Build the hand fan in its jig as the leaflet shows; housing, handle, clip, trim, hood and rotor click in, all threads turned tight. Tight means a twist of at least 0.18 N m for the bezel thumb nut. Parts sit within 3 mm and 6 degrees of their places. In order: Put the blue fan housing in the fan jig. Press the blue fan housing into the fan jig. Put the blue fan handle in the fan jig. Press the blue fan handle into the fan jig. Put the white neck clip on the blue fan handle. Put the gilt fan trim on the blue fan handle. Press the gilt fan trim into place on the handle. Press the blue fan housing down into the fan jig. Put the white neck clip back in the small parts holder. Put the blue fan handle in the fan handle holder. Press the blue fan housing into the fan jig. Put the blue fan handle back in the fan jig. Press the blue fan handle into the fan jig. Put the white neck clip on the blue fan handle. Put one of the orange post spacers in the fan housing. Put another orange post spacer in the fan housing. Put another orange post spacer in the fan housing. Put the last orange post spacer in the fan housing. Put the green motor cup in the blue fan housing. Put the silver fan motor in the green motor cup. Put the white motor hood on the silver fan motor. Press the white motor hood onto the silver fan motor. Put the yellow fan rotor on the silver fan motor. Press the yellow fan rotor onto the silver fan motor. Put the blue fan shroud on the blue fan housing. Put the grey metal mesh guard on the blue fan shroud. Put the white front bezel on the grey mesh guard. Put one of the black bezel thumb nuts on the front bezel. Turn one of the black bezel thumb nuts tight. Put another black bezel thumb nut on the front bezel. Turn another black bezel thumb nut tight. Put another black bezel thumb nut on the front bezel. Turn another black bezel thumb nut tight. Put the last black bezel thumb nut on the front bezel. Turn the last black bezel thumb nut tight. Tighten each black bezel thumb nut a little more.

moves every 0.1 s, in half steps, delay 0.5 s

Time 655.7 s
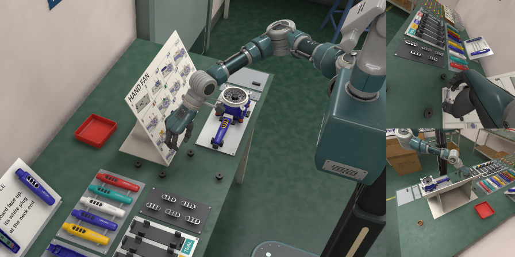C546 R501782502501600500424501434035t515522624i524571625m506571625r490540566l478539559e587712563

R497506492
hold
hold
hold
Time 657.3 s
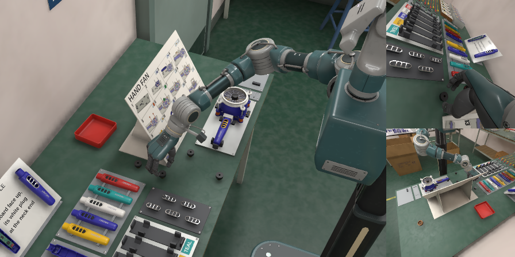C546 R489794486500600500422500438036t515521624i524572625m506572625r490540566l478539560e570722548

hold
hold
R501500498t500505500i500496500m500495500
hold
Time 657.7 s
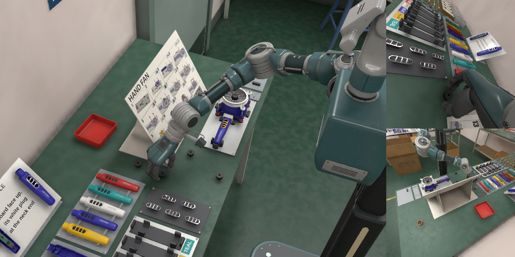C546 R489798486500600500422500438036t515521624i524572625m506572625r490540566l478539560e570724547

Ri500495500m500495500
Rt500504500i500495500m500495500
Ri500495500m500495500
Rt500503500i500495500m500495500
Rt500504500i500495500m500495500
Rt500499500i500501500m500495500
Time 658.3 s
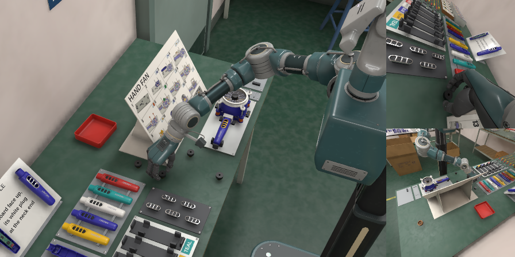C546 R489798486500600500422500438028t515525624i524569625m506568625r490540566l478539560e570724547

Rt500502500i500499500m500499500
Rt500508498i499496499m500498499r500500498l501500499
Rt501512497i499494498m500497498r500500497l501500497
Rt501509498i499496499m500497498r500500497
